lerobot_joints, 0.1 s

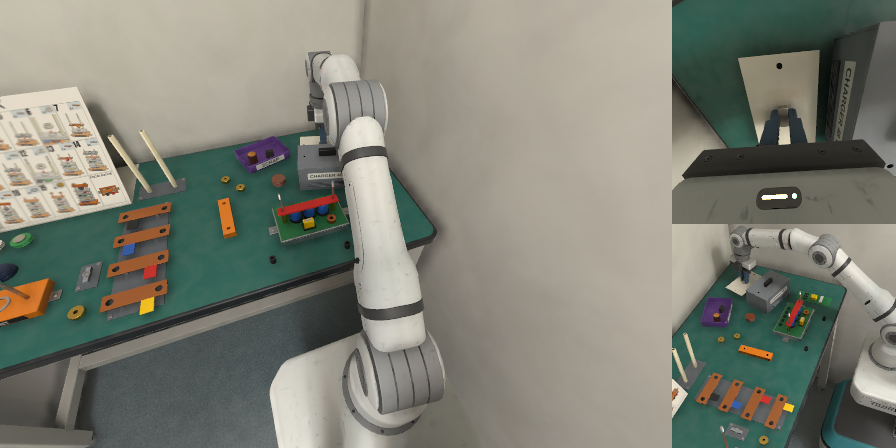R joints 8 49 55 0 74 -84, 752 -103 48, 1 0 -100, -97 26 -1, 13. Torso joints 348. Camera -3 124 555, 60 -22 -77, -34 -94 0
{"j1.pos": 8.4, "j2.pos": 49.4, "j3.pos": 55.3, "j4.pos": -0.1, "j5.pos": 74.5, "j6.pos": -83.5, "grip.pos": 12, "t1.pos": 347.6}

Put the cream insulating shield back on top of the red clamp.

{"j1.pos": 7.4, "j2.pos": 46.1, "j3.pos": 54.2, "j4.pos": -0.1, "j5.pos": 79.0, "j6.pos": -83.1, "grip.pos": 0, "t1.pos": 347.7}
